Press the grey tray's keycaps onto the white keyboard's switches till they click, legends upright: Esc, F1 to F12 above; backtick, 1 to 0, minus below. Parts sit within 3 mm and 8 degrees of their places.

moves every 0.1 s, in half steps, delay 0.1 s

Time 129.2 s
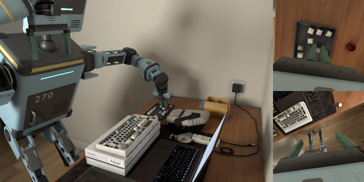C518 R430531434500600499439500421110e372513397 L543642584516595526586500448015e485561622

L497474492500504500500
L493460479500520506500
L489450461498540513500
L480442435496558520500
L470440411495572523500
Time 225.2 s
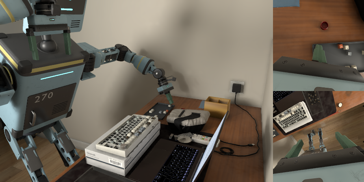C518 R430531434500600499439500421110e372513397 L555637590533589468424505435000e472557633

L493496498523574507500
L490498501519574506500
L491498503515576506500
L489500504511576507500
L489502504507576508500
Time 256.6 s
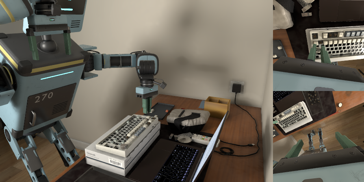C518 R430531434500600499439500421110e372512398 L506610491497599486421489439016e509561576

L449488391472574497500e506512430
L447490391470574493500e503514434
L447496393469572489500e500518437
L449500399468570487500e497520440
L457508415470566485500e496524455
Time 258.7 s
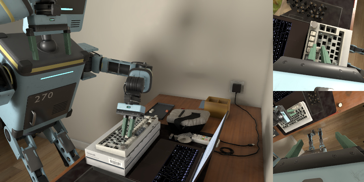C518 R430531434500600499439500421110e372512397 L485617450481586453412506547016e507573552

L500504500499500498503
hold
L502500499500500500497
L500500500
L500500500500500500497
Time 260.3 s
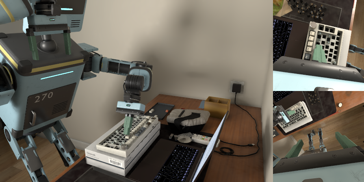C518 R430531434500600499439500421110e372512397 L485615450482586453412506547000e508572552

hold
L502500499
L501500497
L501506497
L502512499
L500518500
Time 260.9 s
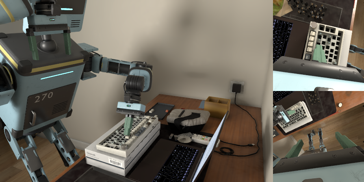C518 R430531434500600499439500421110e372512397 L486616450482586453412506547000e508573552

L499520498
L499524496
L499530496
hold
hold
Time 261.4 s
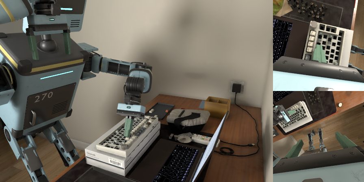C518 R430531435501600499439500421110e372512397 L486617450482586452412507546000e507574552

L499506496
L499484498
L501472502
L503468514501500502500
L506472536506492506500
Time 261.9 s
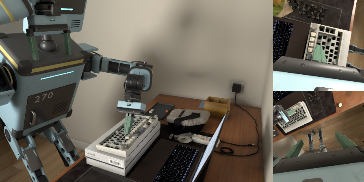C518 R430531434500600499439500421110e372512397 L486613450481586453412506547000e508572552

L515474558512484511523
L522480583518478517500
L527486605523474520500e504478581
L528492615525470519500e499478585
L528496615525470519500e493482587
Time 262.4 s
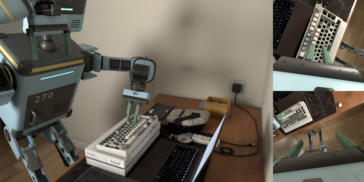C518 R430531434500600499439500421110e372512397 L491608471478590463405488529023e509568566

L528500615527470518500
L529506617529470518500
L529508617529468518500
L527512618528468516500
L527514618530468513500
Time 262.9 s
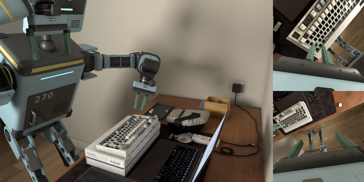C518 R430531434501600499439500421110e372513397 L499608503471593479405470494023e505564588

L529516617531468511500
L528518615531470511500
L528520615531470511500
L529524617530468509500
L528528615530468507500
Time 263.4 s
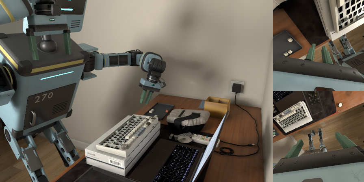C518 R430531434501600499439500421110e372513397 L507613534465594496416467458023e497563606

L526532616531470504500
L525534614533470504500
L527542611533470504500
L525548606532470502500
L520550584532472500500
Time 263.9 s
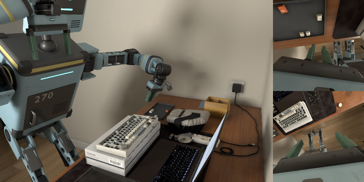C518 R430531434501600499439500421110e372513397 L515623566460591512434481427023e489562618

L514548561530474501500
L510542535525478500500
L506534519518484498500
L503522509510492499500
L501512502
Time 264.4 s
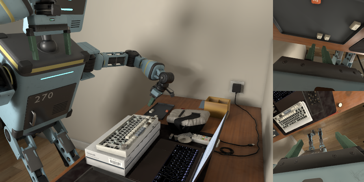C518 R430531434500600499439500421110e372513397 L518635578456587524451499413023e489564617

L499508498e505494496
hold
hold
hold
hold
L500500500500500500477
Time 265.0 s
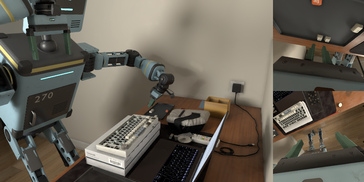C518 R430531434500600499439500421110e372512398 L518636578456587524451500413023e490564617

hold
hold
hold
hold
L501504502501500497500
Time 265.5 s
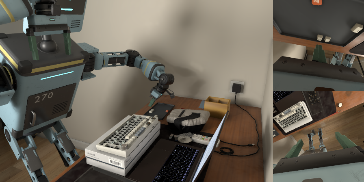C518 R430531434500600499439500421110e372513398 L518636578456587524451500413000e490564617

L501508504
L501512504
L501514502
L500514500
L500514500
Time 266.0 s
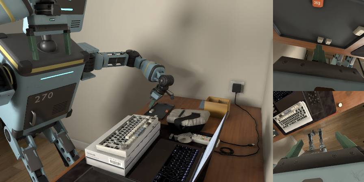C518 R430531434500600499439500421110e372513397 L518639579457587525451501413000e490565616

L500510500
L500506500
hold
hold
L505500496
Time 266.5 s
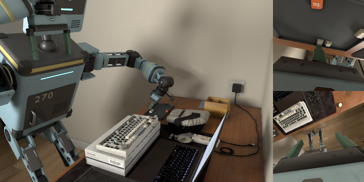C518 R430531434500600499439500421110e372513397 L518641579457587525451501413000e490565616

L509500495
L511500494
L511500494
hold
L502500499
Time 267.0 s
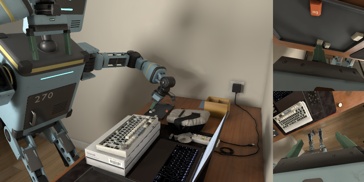C518 R430531434500600499439500421110e372513397 L520641577457587525451501413000e491566614

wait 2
L500492500
L500484500
L500486500
L500492500501496497500
L504492501513474481500
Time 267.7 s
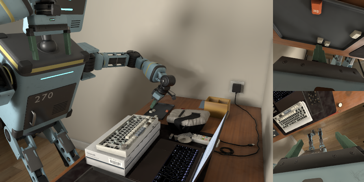C518 R430531434500600499439500421110e372513397 L520638577458587525451501413000e491565615

L509488501523450463520
L513488500525436454500
L515492499522434453500
L513496500520432453500
L512498498516432454500
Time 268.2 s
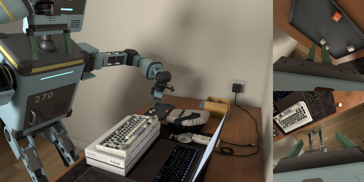C518 R430531434500600499439500421110e372513397 L523636577476594525497525403020e487563620

L510502499512432454500
L508504499507430451500
L506506500502430451500
L504508501499434454500
L501508502498446463500
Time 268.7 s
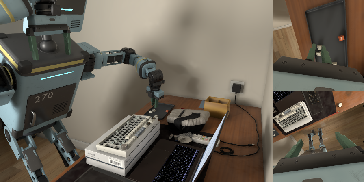C518 R430531434500600499439500421110e372513397 L525636577503597526566518427020e483561624

L498504501497460473500
L498502501497478486500
L500502500
hold
L500502500500500500500
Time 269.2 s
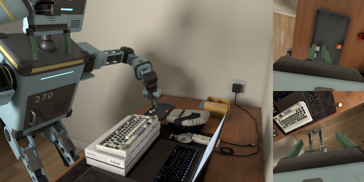C518 R430531434500600499439500421110e372513397 L525637577515595527587500451020e481560626

L500502500
hold
hold
L498510501
L498518501
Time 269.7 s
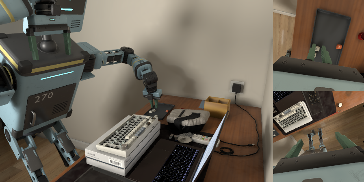C518 R430531434500600499439500421110e372513397 L525638577515595526587500451020e481560626

L500520500
L500516500
L500510500
L500504500
L500502500
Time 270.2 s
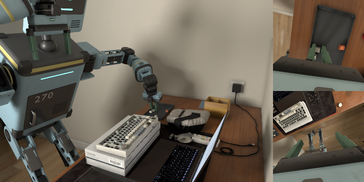C518 R430531434500600499439500421110e372513397 L525642577515595526587500451020e482561625

L500500500500500500497
L500500500500500500496
hold
L500500500500500500497
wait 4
L500490500
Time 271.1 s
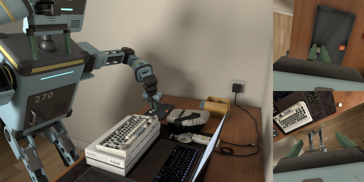C518 R430531434500600499439500421110e372513397 L525642577515595526587500451016e482561625

L499476496501504502500
L499462484500520506500
L498452469498540513500
L497444446496560520500
L494442424495574523500
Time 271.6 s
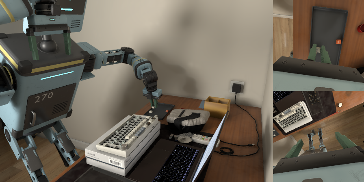C518 R430531434500600499439500421110e372513397 L525634573514596524579504438016e481560626

L491446410492580522500
L489452405492582520500e540502461
L488458401493582517500e545498451
L487462399492582515500e544504447
L485468398490582514500e544504441
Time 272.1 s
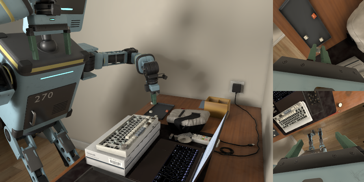C518 R430531434501600499439500421110e372512397 L522620550508599510515509401016e490561616

L484472396489582510500
L484472396487582506500
L482476396485582505500
L482478394484582503500
L480482395485582501500
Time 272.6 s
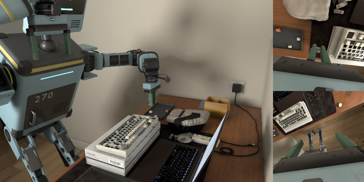C518 R430531434500600499439500421110e372512397 L517612518501600494434497425016e503562596

L480484395484582497500e526498428
L478488396482582496500
L478492398481580494500
L478498402480580492500
L481508418480576490500
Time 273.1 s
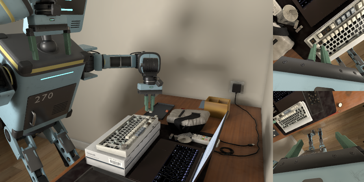C518 R430531434500600499439500421110e372513398 L511608493496598482401493485016e508563579

L485514437481572487500
L489516460484558489500
L492516477487542492500e499508496
L497516491492524494500
L499512496
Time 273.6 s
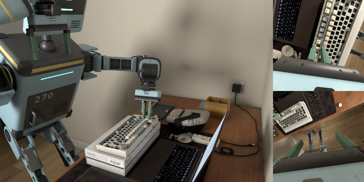C518 R430531434500600499439500421110e372512398 L507611477491595471410505544016e509567570

hold
L500502500
hold
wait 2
L501502497500498500500
L503506495
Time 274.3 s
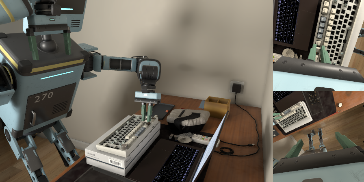C518 R430531434500600499439500421110e372512397 L507613477491595470412506547016e509567571

L503510495
L501514497
L500514500
L500512500
L500508500
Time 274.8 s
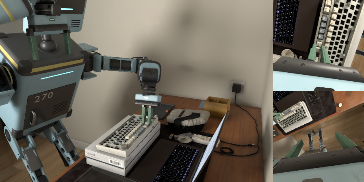C518 R430531434500600499439500421110e372512397 L507616476491595470411506546016e509569570

L500506500500500500503
L500504500
hold
hold
hold
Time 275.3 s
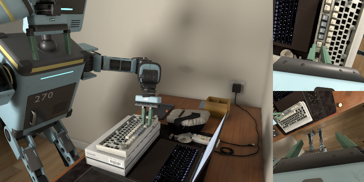C518 R430531434500600499439500421110e372512397 L507617476491595470411506546019e509569570

hold
L500498500
L501490502
L501482504
L501486502
L500494500
hold
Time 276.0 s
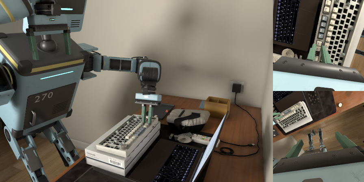C518 R430531434500600499439500421110e372512397 L508615476491595470411506546019e509568570

hold
L500500500500500500481
hold
hold
hold
L500504500
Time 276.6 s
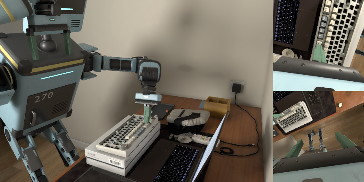C518 R430531434500600499439500421110e372512397 L508615476491595470411506546000e509568570

L500510500
L500516500
L500518500
L499520498
L499528498
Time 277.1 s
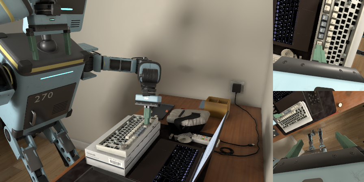C518 R430531434501600499439500421110e372512397 L508617476491595469411507546000e508569570

L499532498503500501500
hold
hold
L499506498
L499482498
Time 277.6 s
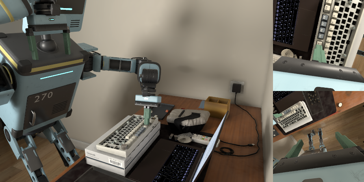C518 R429531434501600499439500421110e372512397 L508617476492595469411507546000e508570570

L501470502
L500466513501498502500
L500470538504488507500
L504472562511476513523
L507480590519464519500e492476559
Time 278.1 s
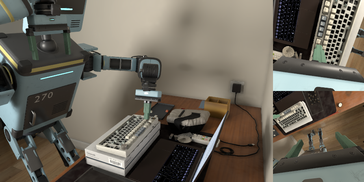C518 R430531434501600499439500421110e372512397 L508610480490595471410503543000e509567573

L508488611522456522500
L507496622525454523500
L508504624528454522500
L508512626530452520500
L508518626531452517500
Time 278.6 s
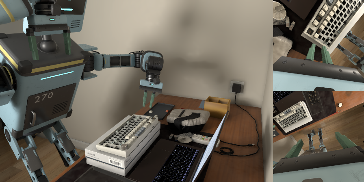C518 R430531434501600499439500421110e372513398 L510608509480597486402480502023e504563592

L508522624531454517500
L508528624532454515500
L507534622534454512500
L506540620535454511500
L508550618537454509500
